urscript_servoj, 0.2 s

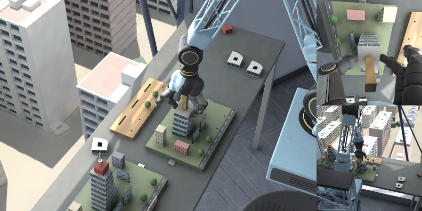R joints 15 25 16 134 -19 22 22, 529 -1 132, 4 0 -100, 100 -7 4, 52, tips 0 -39 176, 30 96 176, 0 36 178, -30 95 176. Torso joints 499. Base. Camera 99 1195 1466, 28 -63 -72, -91 -41 0
servoj([0.2552, 0.4306, 0.2878, 2.3310, -0.3334, 0.3776, 0.3849])
rq_move(167)
set_thumb([0.000, -0.039, 0.176])
set_index([0.030, 0.096, 0.176])
set_middle([0.000, 0.036, 0.178])
set_ring([-0.030, 0.095, 0.176])
set_torso([0.499])
set_base([0.000, 0.000, 0.0000])

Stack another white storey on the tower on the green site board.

servoj([0.2521, 0.4345, 0.2841, 2.3320, -0.3360, 0.3737, 0.3876])
rq_move(166)
set_thumb([0.000, -0.040, 0.176])
set_index([0.030, 0.095, 0.176])
set_middle([0.000, 0.037, 0.178])
set_base([0.000, 0.000, 0.0001])
